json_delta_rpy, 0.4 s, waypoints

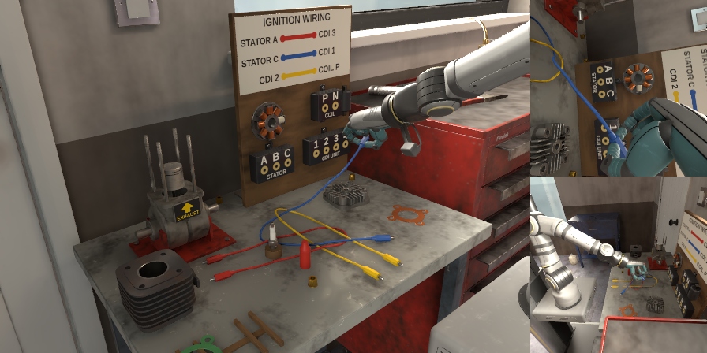R 472 1 157, 43 -42 -80, 86 46 22, 2, tips 15 28 90, 15 47 92, 5 38 53. Base. Camera -74 629 440, 75 -53 -39, -59 -81 -5

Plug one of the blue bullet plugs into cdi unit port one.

{"arm": {"position": {"x": 21.2, "y": -5.2, "z": 6.1}, "rotation": {"roll": -4.1, "pitch": 3.2, "yaw": 16.6}, "grip": 0.00, "thumb": {"thumb_x": 0.6, "thumb_y": 8.0, "thumb_z": -3.5}, "index": {"index_x": 1.5, "index_y": -8.5, "index_z": -5.0}, "middle": {"middle_x": 0.0, "middle_y": 0.0, "middle_z": -0.5}}, "base": {"forward": -0.2, "left": 0.1, "turn_left": 0.0}}
